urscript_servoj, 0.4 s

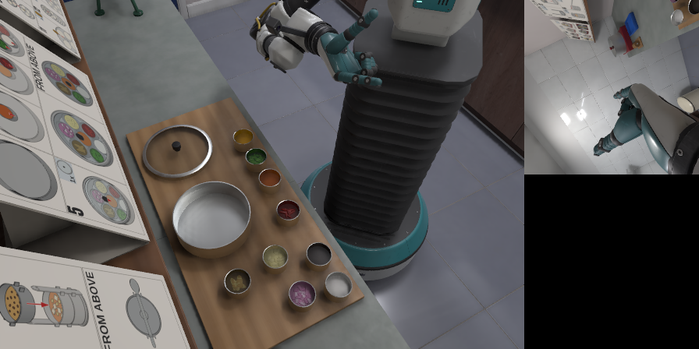R joints 0 40 131 -85 24 -68, 391 -106 453, 26 68 68, 76 29 -58, 72, tips 15 -12 123, 16 105 124, 6 44 75, -10 40 66, -22 39 60. Torso joints 369. Base. Camera 1003 -101 886, -56 -20 -80, -31 95 -2
servoj([-0.0006, 0.7066, 2.2898, -1.4814, 0.4238, -1.1886])
rq_move(64)
set_thumb([0.015, -0.012, 0.123])
set_index([0.016, 0.105, 0.124])
set_middle([0.006, 0.044, 0.075])
set_ring([-0.010, 0.040, 0.066])
set_little([-0.022, 0.039, 0.060])
set_torso([0.369])
set_base([0.000, 0.000, 0.0000])

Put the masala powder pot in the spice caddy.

servoj([-0.0967, 0.6960, 2.2835, -1.2392, 0.1034, -0.6478])
set_index([0.016, 0.106, 0.124])
set_middle([0.006, 0.043, 0.075])
set_ring([-0.010, 0.040, 0.067])
set_little([-0.021, 0.039, 0.060])
set_base([0.000, 0.000, 0.0005])
